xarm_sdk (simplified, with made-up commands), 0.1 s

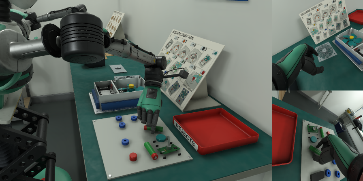R 542 -292 15, 1 0 -100, -49 -87 0, 16, tips 15 25 124, 15 69 125, 6 43 74, -10 40 66, -21 39 60. L 465 244 169, -3 -29 -96, -99 10 0, 29, tips 15 -16 125, 15 -77 125, 6 -44 74, -10 -40 66, -21 -39 60. Base. Camera 288 -856 433, 29 86 -42, 95 -31 2
right.set_servo_cartesian([541.7, -292.2, 15.4, -179.7, -0.2, -29.1])
right.set_gripper_position(141)
right.move_thumb(14.8, 25.0, 124.2)
right.move_index(15.2, 68.7, 125.4)
right.move_middle(6.4, 43.2, 74.5)
right.move_ring(-9.8, 40.2, 66.4)
right.move_little(-21.5, 39.0, 60.1)
left.set_servo_cartesian([465.4, 243.6, 169.1, 179.8, -17.0, -95.8])
left.set_gripper_position(260)
left.move_thumb(15.4, -16.0, 124.5)
left.move_index(14.7, -77.0, 125.2)
left.move_middle(6.0, -43.6, 74.4)
left.move_ring(-9.8, -40.0, 66.0)
left.move_little(-21.4, -38.9, 59.6)
base.move(0.0, 0.0, 0.0)

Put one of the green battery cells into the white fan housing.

right.set_servo_cartesian([541.9, -292.2, 15.4, -179.7, -0.2, -29.1])
right.set_gripper_position(99)
right.move_thumb(14.8, 30.0, 124.3)
right.move_index(15.2, 63.7, 125.4)
right.move_middle(6.3, 43.2, 74.5)
right.move_ring(-9.9, 39.5, 65.6)
right.move_little(-21.1, 38.3, 59.5)
left.set_servo_cartesian([465.2, 243.6, 169.1, 179.8, -17.0, -95.8])
left.set_gripper_position(262)
left.move_thumb(15.3, -16.2, 124.5)
left.move_index(14.7, -76.1, 125.2)
left.move_middle(5.8, -43.9, 74.0)
left.move_ring(-9.9, -39.9, 65.6)
left.move_little(-20.6, -38.9, 59.6)
